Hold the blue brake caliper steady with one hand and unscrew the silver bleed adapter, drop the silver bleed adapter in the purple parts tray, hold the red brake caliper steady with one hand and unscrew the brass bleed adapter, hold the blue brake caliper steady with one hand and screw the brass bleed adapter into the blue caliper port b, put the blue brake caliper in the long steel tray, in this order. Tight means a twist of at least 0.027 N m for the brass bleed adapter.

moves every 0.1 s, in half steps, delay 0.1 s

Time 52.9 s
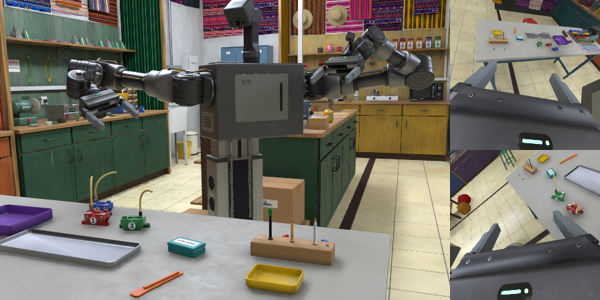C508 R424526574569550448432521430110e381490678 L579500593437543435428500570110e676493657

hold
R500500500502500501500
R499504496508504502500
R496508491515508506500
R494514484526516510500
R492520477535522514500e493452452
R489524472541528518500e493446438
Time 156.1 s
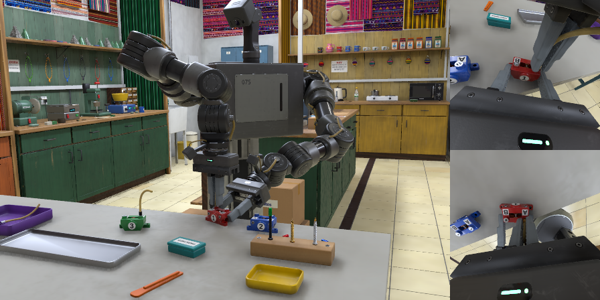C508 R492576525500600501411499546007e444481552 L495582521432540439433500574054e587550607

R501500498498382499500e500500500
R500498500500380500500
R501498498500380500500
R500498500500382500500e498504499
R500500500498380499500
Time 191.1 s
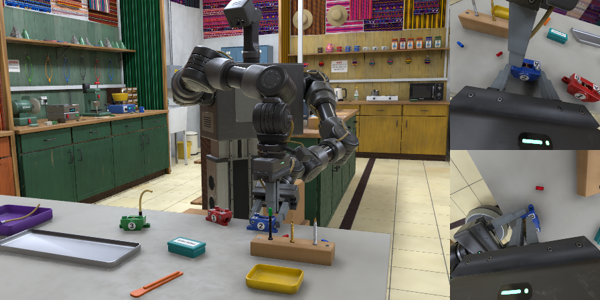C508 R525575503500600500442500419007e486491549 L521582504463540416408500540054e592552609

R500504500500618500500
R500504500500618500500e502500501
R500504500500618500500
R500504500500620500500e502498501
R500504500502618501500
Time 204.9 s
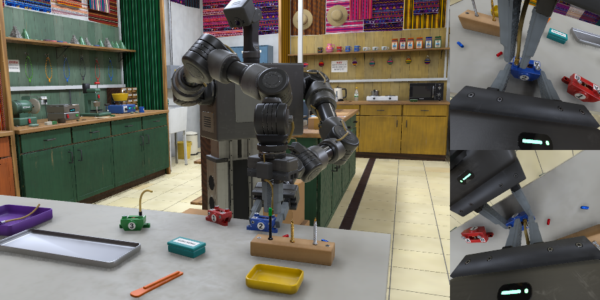C508 R525575503500600500579500439016e487484550 L521582504464540416408500540054e592552609

hold
hold
hold
R500500500500524500500
R500500500500570500500
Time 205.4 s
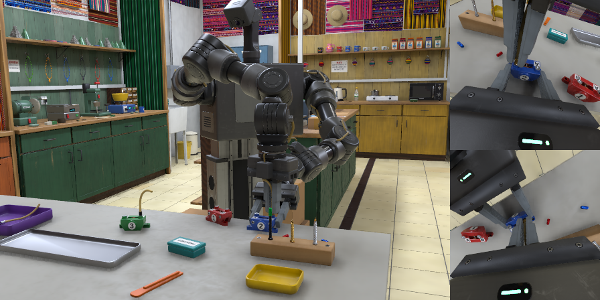C508 R525575503500600500579500438007e487484550 L521582504464540416408500540054e592552609

R500500500500604500500
R500500500500618500500
R500500500500620500500
R500500500500620500500
R500500500500620500500
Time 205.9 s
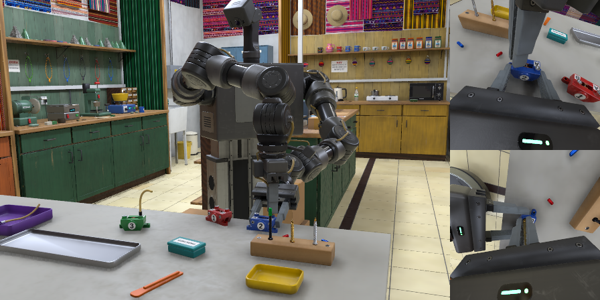C508 R525575503500600500499500400007e486489549 L521582504464540416408500540054e592552609

R500500500500620500500e502510499
R500500500500620500500e500502500
R500500500500620500500e502498501
R500500500500618500500e500500500
R500500500500620500500e500500500
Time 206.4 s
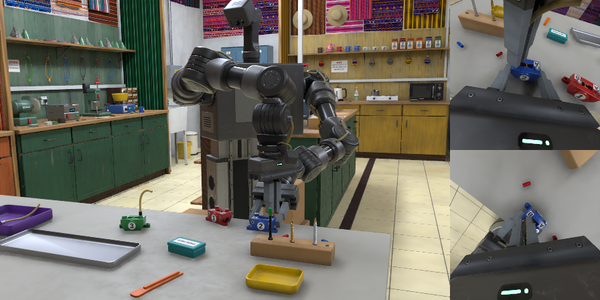C508 R525575503500600500413500451007e486491549 L521582504463540416408500540054e592552609

R499500502500620500500e500500500
R501500502500620500500e502498501
R502500501500620500500e502500501
R502500501502620501500e504502501
R500500500502620501500e504500501
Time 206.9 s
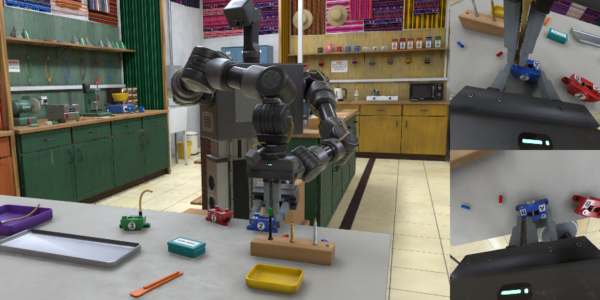C508 R525575503500600500414500550007e486491549 L521582504464540416408500540054e592552609

R500500500500620500500
R500500500500622500500e500500500
R499500502500620500500e502496501
R499500502500620500500e502494501
R500500500500620500500e500498500
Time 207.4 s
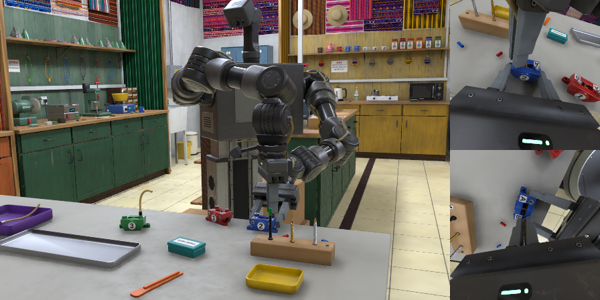C508 R525575503500600500500500600007e486491549 L521582504464540416408500540054e592552609

R500500500500620500500e502500501
R500500500500622500500e502500501
R500500500500622500500e500502500
R500500500500620500500e500502500
R500500500500594500500
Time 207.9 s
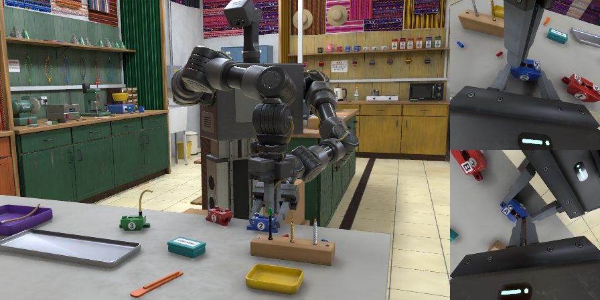C508 R525576503500600500587500550007e486491549 L521582504464540416408500540054e592552609

R500500500500550500500
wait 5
R500502500
hold
hold
R500502500500500500514
R500502500500500500509
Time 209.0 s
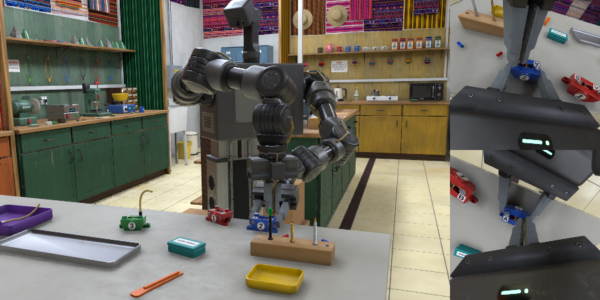C508 R525576503500600500598500520007e486492549 L521582504464540416408500540054e592552609

hold
hold
hold
hold
R502500501500476500500
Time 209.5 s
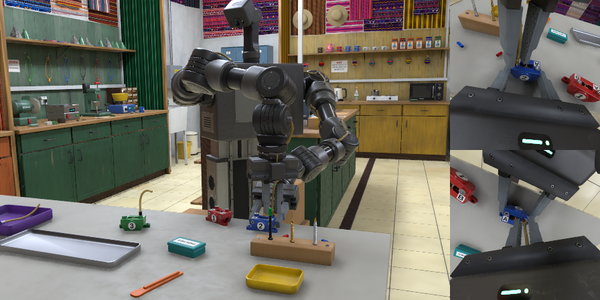C508 R525576503500600500598500520016e486492548 L521582504463540416408500540054e592552609

R502500501500432500500
R500500500500396500500
R500500500500382500500e503472505
R500500500502380501500
R500498500500378500500e508488502
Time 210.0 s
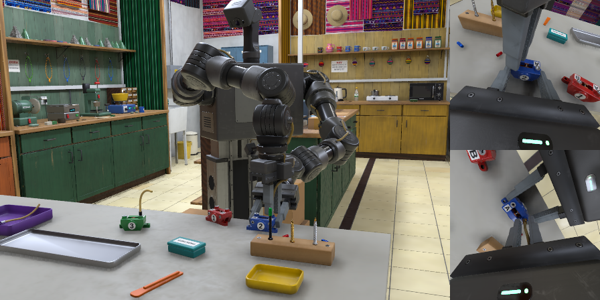C508 R525576503500600500561500579016e486489549 L521582504464540416408500540054e592552609

R500500500500380500500
R498500499500382500500e498502499
R500498500500380500500e500502500
R502500501500382500500e498504499
R500500500500380500500e500500500
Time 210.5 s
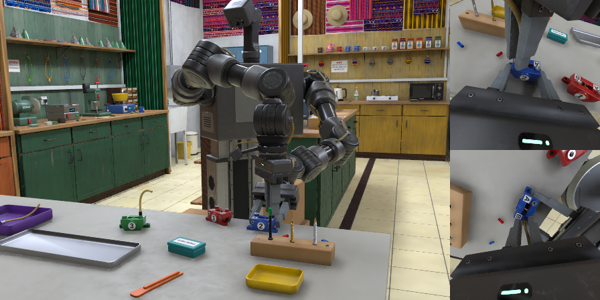C508 R525576503500600500462500593016e487487549 L521582504464540416408500540054e592552609

R499500502500380500500e498500499
R500500500500378500500e500500500
R500500500500380500500e500500500
R500500500500380500500e500500500
R500498500500380500500e498500499
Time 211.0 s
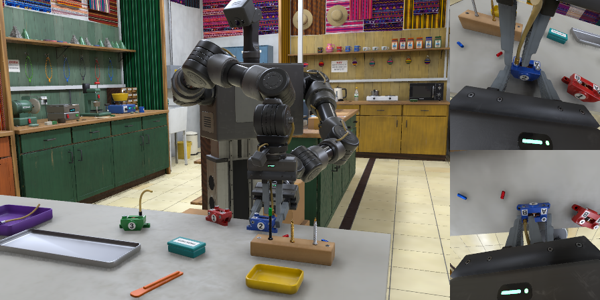C508 R525576503500600500401500514016e487487549 L521582504464540416408500540054e592552609

R500498500500380500500e500500500
R500500500500382500500
R502500501500382500500e500500500
R500500500500382500500e496502499
R500502500500380500500e494506498
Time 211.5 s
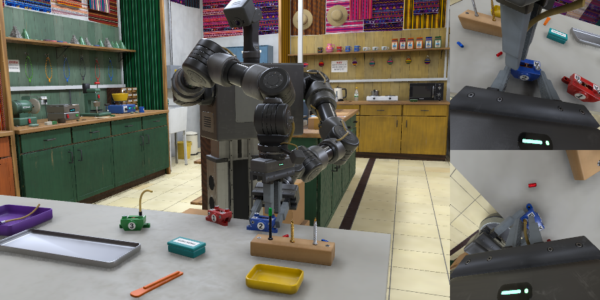C508 R525576503500600500438500422016e487487550 L521582504463540416408500540054e592552609

R500500500500380500500e498502499
R502500501500378500500e498502499
R500500500500380500500
R500500500500380500500
R500498500500380500500e509482505
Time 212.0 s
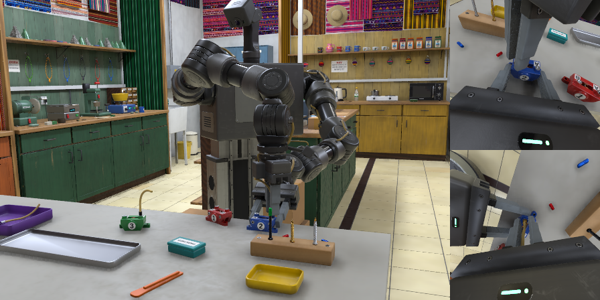C508 R525576503500600499536499407016e487487549 L521582504464540416408500540054e592552609

R500500500502404501500
R500500500500450500500
R500498500500484500500
hold
R500500500500502500484
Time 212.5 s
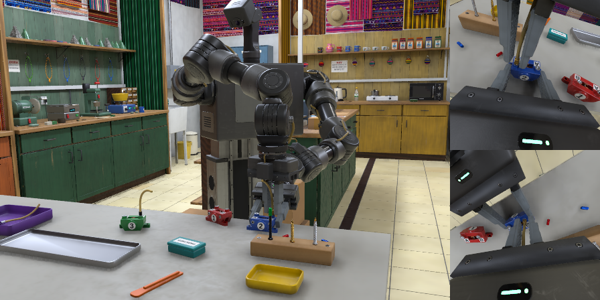C508 R525576503500600500580500439016e488484550 L521582504464540416408500540054e592552609

R500502500500502500500
hold
hold
hold
hold
R500498500500524500500
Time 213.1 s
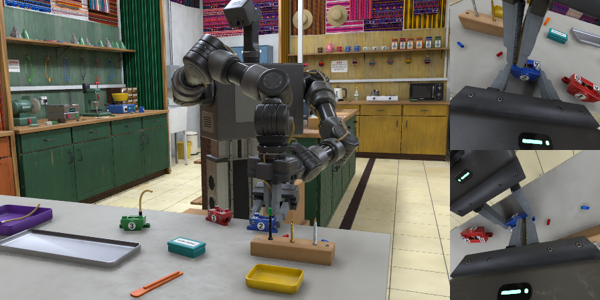C508 R525576503500600500579500439007e488484550 L521582504464540416408500540054e592552609

R500500500500568500500
R500500500500606500500
R500498500500620500500
R500500500500620500500
R500500500500618500500
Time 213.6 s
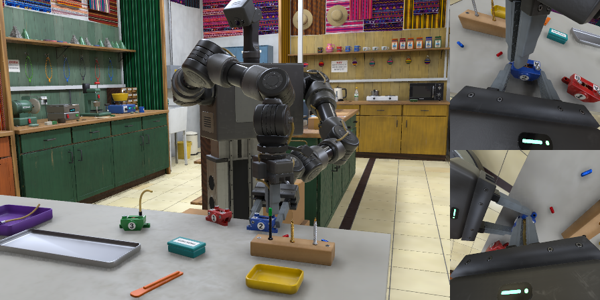C508 R525576503500600500529500404007e487488549 L521582504464540416408500540054e592552609

R500500500500620500500
R500498500500620500500e501512498
R500498500500618500500e500500500
R500500500500620500500e504496501
R502500501500620500500
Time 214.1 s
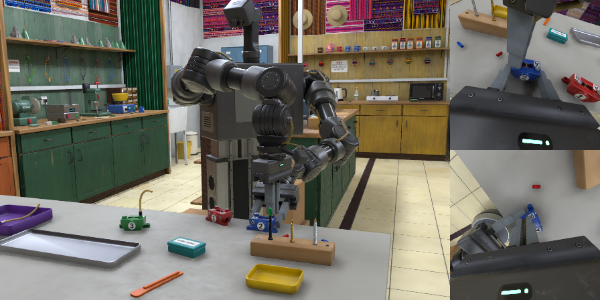C508 R525576503500600500433500426007e486492549 L521582504464540416408500540054e592552609

R502498501500620500500e502500501
R500500500500620500500e502496501
R500500500500622500500e504496501
R500500500500622500500e502498501
R500498500500620500500e502498501
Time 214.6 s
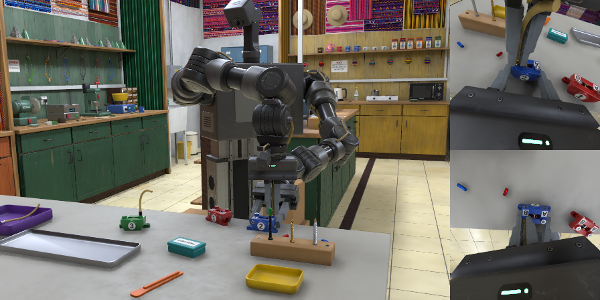C508 R525576503500600500402500521007e486491549 L521582504464540416408500540054e592552609

R500500500500618500500e502498501
R500500500500620500500e502498501
R499500502500620500500e502498501
R500500500502620501500
R500500500502620501500e502504501
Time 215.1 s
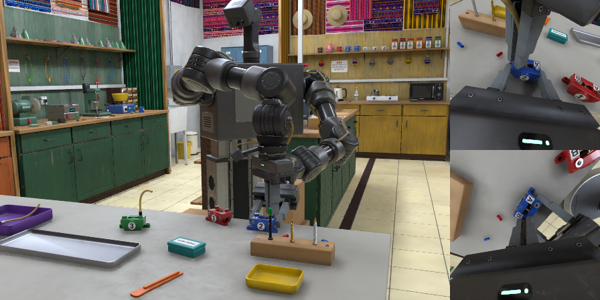C508 R525576503500600500469500595007e486491549 L521582504464540416408500540054e592552609

R500500500500622500500e500498500
R502498501500620500500e500496500
R502498501500622500500e502498501
R500500500500620500500
R500500500500620500500e500502500
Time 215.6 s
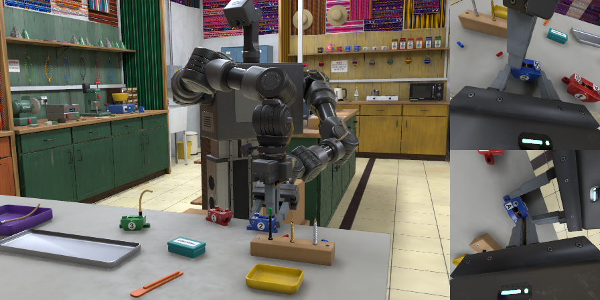C508 R525576503500600500567500574007e486491549 L521582504464540416408500540054e592552609

R500500500500594500500
R500498500500550500500
R500498500500516500500
hold
hold
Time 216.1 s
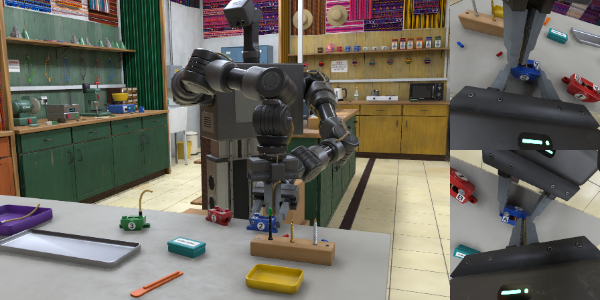C508 R525576503500600500598500520007e486492548 L521582504464540416408500540054e592552609

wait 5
R502498501500500500515
R502498501500500500509
hold
R499498502
R499498502500474500500
R500500500500430500500
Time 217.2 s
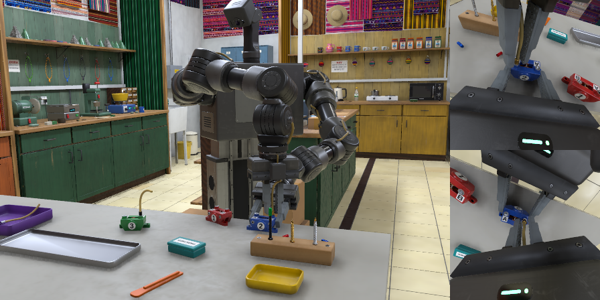C508 R525576503500600500598500520016e486492549 L521582504463540416408500540054e592552609

R500500500500396500500e501474504
R500500500500382500500
R499498502500380500500
R500500500500380500500e502498501
R500500500500380500500
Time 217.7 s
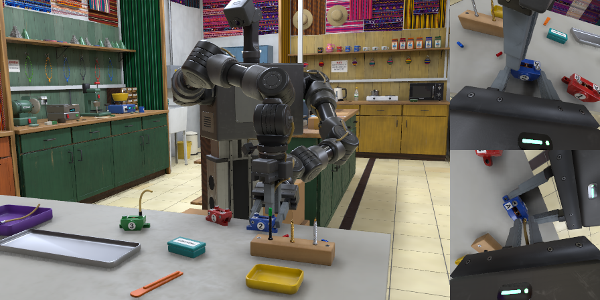C508 R525576503500600500553500585016e487487549 L521582504463540416408500540054e592552609

R500502500500380500500e500500500
R500498500500378500500e502498501
R500500500500380500500e500502500
R500500500500380500500e500502500
R500500500500382500500e500502500
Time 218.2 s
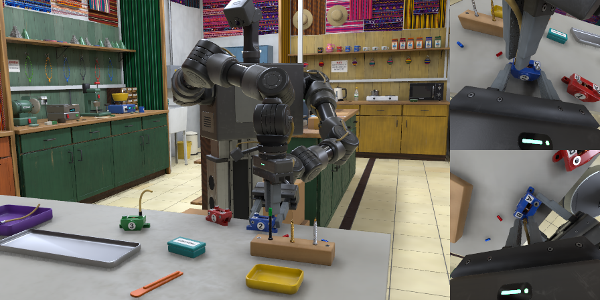C508 R525576503500600500453500588016e487487549 L521582504463540416408500540054e592552609

R500498500500382500500e498502499
R500500500500380500500
R500500500500380500500e502498501
R500500500500380500500e498502499
R500500500500378500500e496506499
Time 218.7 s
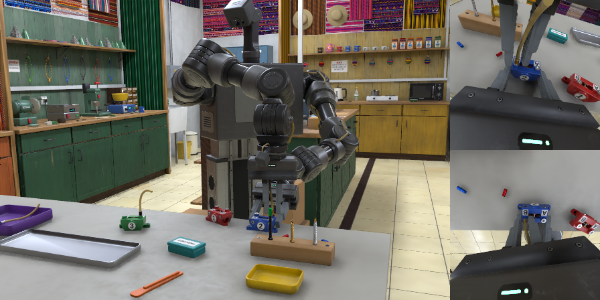C508 R525576503500600500400500504016e487487550 L521582504464540416408500540054e592552609

R500500500500380500500e498502499
R500500500500380500500
R500500500500380500500e500498500
R499500502500380500500e496504499
R500500500500382500500e494506498
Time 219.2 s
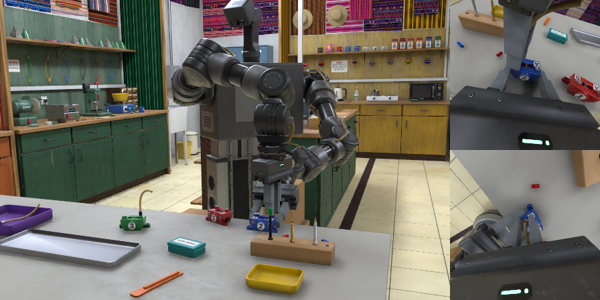C508 R525576503500600500447500415016e487487550 L521582504464540416408500540054e592552609

R500500500500380500500e500500500
R502500501500380500500
R502500501500380500500
R500498500500380500500
R498500499500406500500e503488503
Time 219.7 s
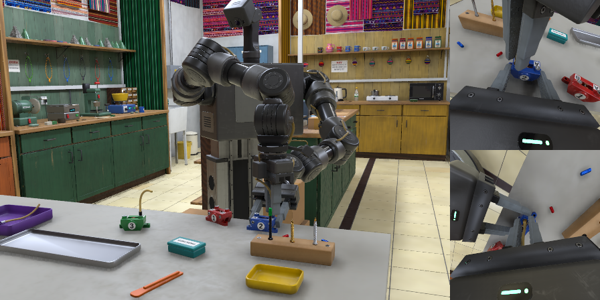C508 R525576503500600500546500411016e487485550 L521582504464540416408500540054e592552609

R500498500500450500500
hold
R500500500
R500500500500500500484
hold
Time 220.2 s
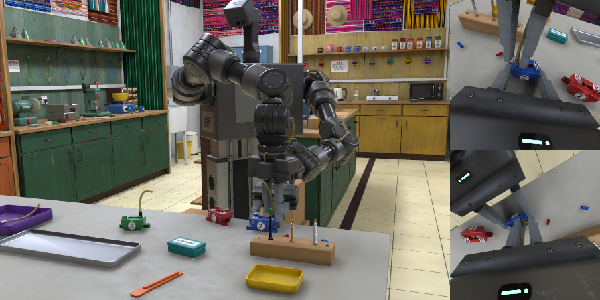C508 R525576503500600500579500439016e488484550 L521582504464540416408500540054e592552609

hold
R500500500
hold
hold
R500500500500526500500
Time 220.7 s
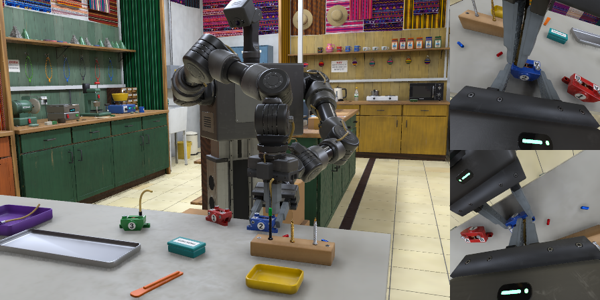C508 R525576503500600500579500439007e488484550 L521582504464540416408500540054e592552609

R500500500500570500500
R500500500500604500500
R500500500500618500500
R500500500500618500500
R500500500500620500500
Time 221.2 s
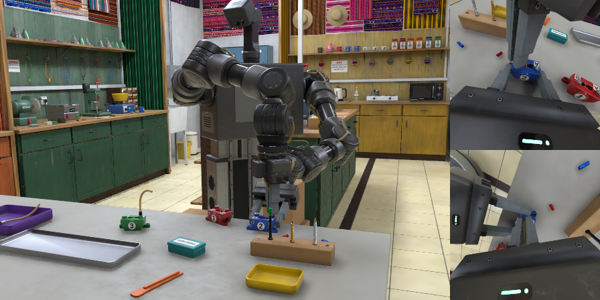C508 R525576503500600500520500402007e487487549 L521582504464540416408500540054e592552609

R500500500500620500500
R500500500500620500500e499514498
R500500500500618500500e500500500
R502500501500620500500e502498501
R502500501500620500500e502500501
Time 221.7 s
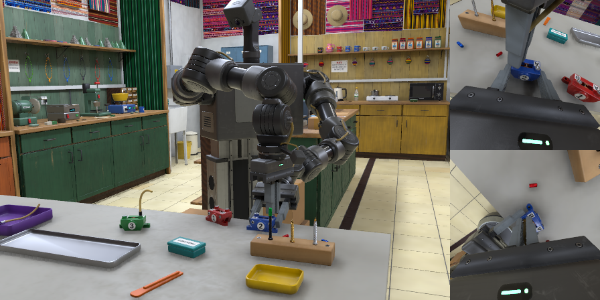C508 R525576503500600500425500434007e486491549 L521582504463540416408500540054e592552609

R502500501500620500500e500500500
R500500500500622500500e500500500
R500500500500620500500e500500500
R499500502500620500500e500500500
R499500502500618500500e500500500
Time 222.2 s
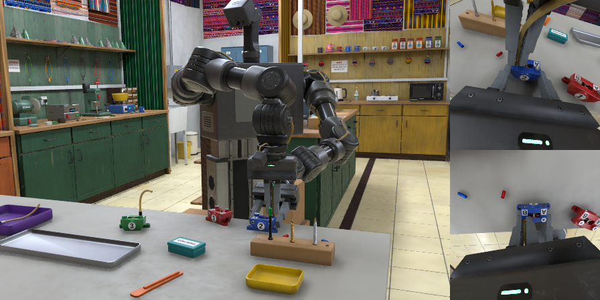C508 R525576503500600500405500532007e486491549 L521582504464540416408500540054e592552609

R500500500500620500500e502500501
R502500501500620500500e502500501
R502500501500620500500e502498501
R502500501500618500500
R500500500502620501500e502502501
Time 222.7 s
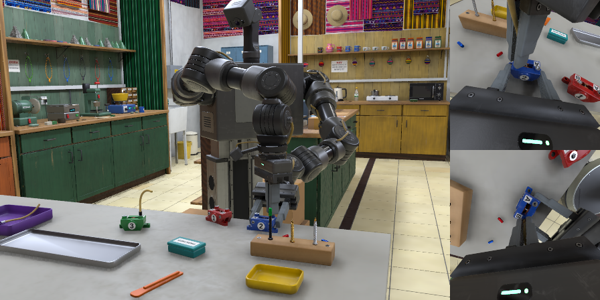C508 R525576503500600500479500598007e486491549 L521582504464540416408500540054e592552609

R500500500502622501500e504500501
R500500500500622500500e502498501
R502500501500620500500e500500500
R500500500500620500500e498502499
R500500500500620500500e498502499
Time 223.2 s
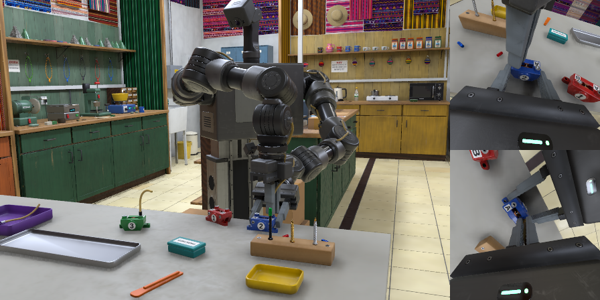C508 R525576503500600500574500567007e486492549 L521582504464540416408500540054e592552609

R500500500500596500500
R500500500500552500500
Re502498501
hold
hold
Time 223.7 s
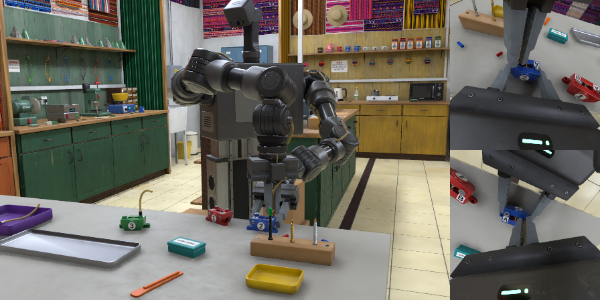C508 R525576503500600500598500519007e486492548 L521582504464540416408500540054e592552609

R500500500500500500515
R500500500500500500509
hold
hold
hold
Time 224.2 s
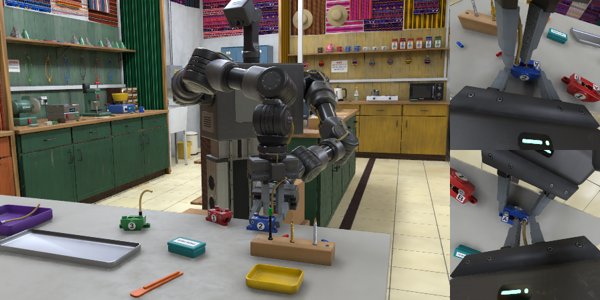C508 R525576503500600500598500519016e486492549 L521582504463540416408500540054e592552609

hold
R500500500500492500500
R500500500500454500500
R502500501500410500500
R502498501500384500500e503474505
R499500502500380500500
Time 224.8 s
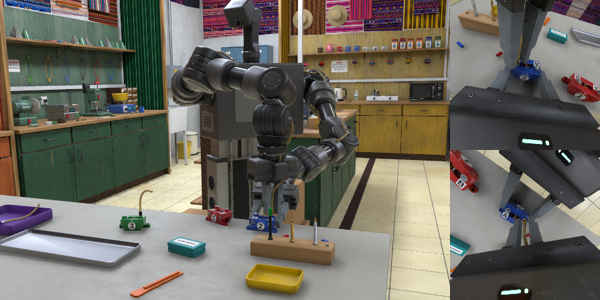C508 R525576503500600500588500548016e487491549 L521582504463540416408500540054e592552609

R500498500500382500500e497484503
R500500500500382500500e502498501
R500500500500382500500e500500500
R500500500500380500500e498502499
R500500500500378500500
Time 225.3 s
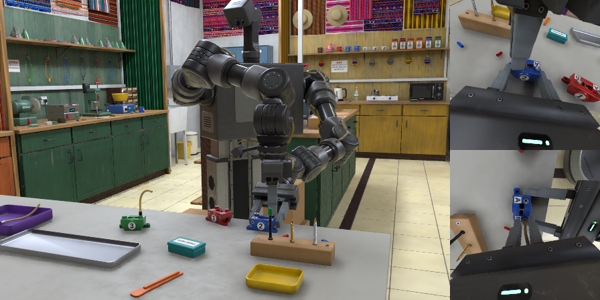C508 R525576503500600500504500600016e487487549 L521582504463540416408500540054e592552609

R500500500500380500500e498502499
R502498501500382500500
R500500500500380500500e498500499
R500498500500378500500e498502499
R499500502500378500500e499508498
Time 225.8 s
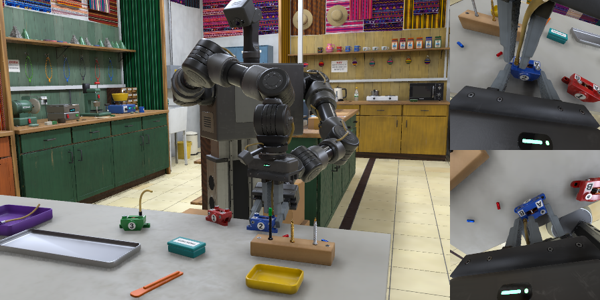C508 R525576503500600500416500554016e487487550 L521582504464540416408500540054e592552609

R500500500500380500500e500502500
R500500500500380500500e502498501
R500500500500380500500e500500500
R500498500500378500500e500500500
R500500500500380500500e498502499
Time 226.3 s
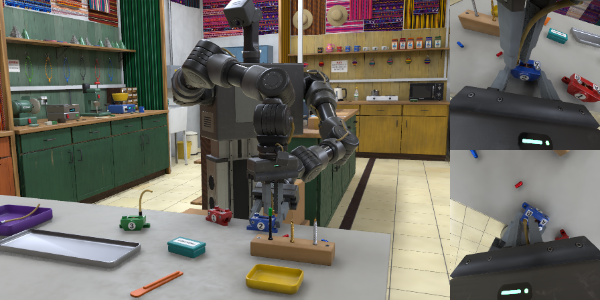C508 R525576503500600500412500453016e487487549 L521582504464540416408500540054e592552609

R500500500500380500500e500500500
R500500500500382500500e498500499
R500500500500380500500e500500500
R500500500500378500500e500498500
R500500500500380500500e500500500
